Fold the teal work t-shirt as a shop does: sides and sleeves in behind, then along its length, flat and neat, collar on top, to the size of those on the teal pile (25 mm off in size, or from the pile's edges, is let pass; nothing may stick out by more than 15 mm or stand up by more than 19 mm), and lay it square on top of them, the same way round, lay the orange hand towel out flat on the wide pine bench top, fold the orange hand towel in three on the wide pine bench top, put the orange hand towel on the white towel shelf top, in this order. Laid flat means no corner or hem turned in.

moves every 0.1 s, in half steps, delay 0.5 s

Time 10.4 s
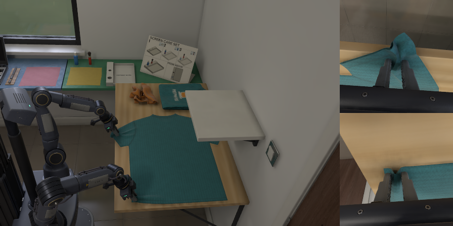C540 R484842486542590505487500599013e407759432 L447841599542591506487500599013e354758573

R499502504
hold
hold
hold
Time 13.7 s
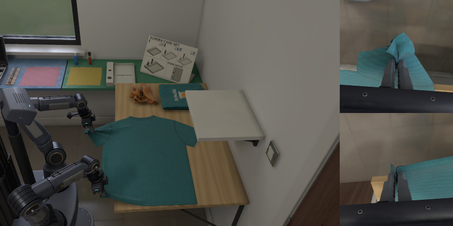C540 R444833483522597502488500599005e386758421 L410833592522597503487500599005e328763558

hold
hold
hold
L500500500
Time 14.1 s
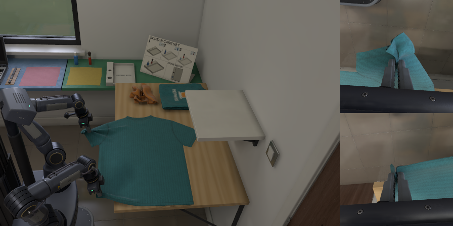C540 R441833482521598503487500599005e384759419 L407833592520598502487500599005e326764556

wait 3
R502494500500500502500 L504486501500500502500
R506490501501500504500 L510472500501500504500
R510488500499500506500 L514466500499500504500
R510488500499500506500 L514464502499500504500
R511486502499500506500 L519462503499500506500
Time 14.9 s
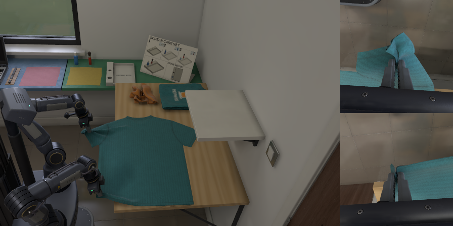C540 R441833482521598502488500599005e384759419 L407833592520598503487500599005e326764556

R512484502499500506500 L521462503499500508500
R514484502499500506500 L525462502499500508500
R516486499499500506500 L527462504499500506500
R518484501499500508500 L531462503499500506500
